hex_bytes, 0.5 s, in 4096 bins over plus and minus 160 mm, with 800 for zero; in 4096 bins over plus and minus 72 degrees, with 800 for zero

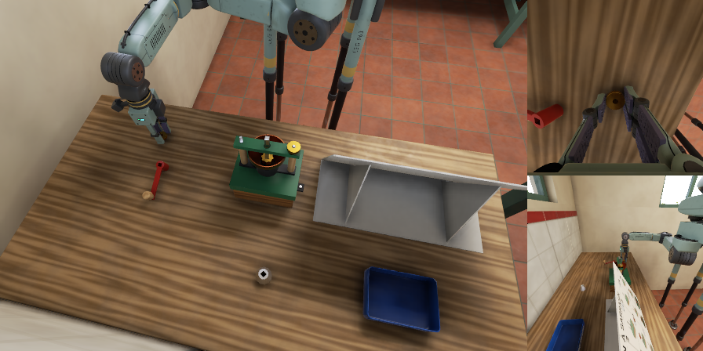R -328 698 512, 0 100 0, 3 0 100, 28. Base. Camera 725, -2 89 46, 100 2 0

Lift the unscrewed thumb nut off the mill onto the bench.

7FE80682D8008008009FE800800800
